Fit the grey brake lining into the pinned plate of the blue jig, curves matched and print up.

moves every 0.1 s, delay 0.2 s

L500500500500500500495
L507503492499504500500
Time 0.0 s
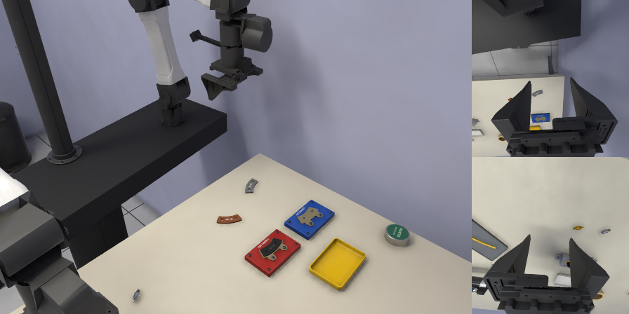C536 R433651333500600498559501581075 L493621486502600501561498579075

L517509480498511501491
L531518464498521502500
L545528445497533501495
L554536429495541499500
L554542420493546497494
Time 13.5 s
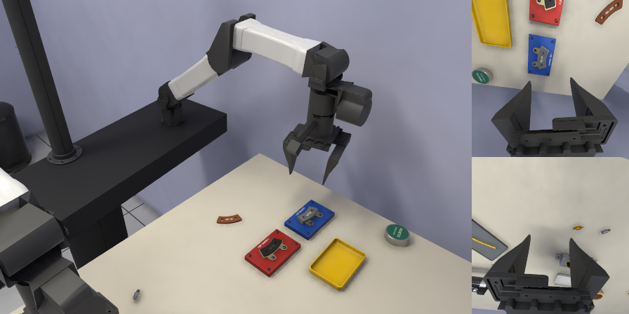C536 R433651333500600498559501581075 L544642423501600498410502544075

hold
hold
hold
hold
hold
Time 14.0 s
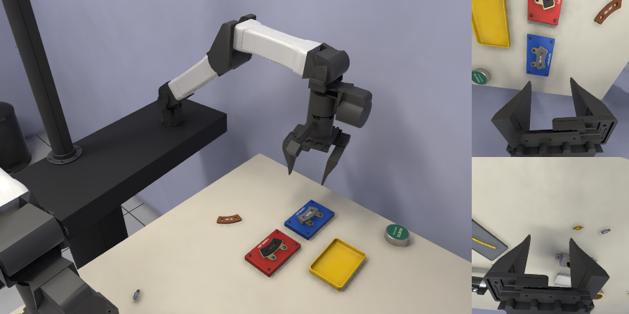C536 R433651333500600498559501581075 L544642423502600493409504541075

hold
hold
hold
hold
hold
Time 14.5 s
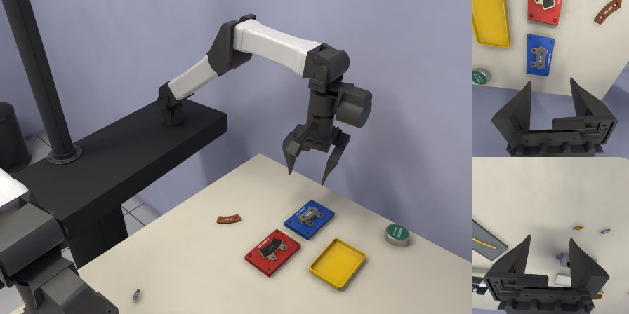C536 R433651333500600498559501581075 L544642423499600504412497547075

done
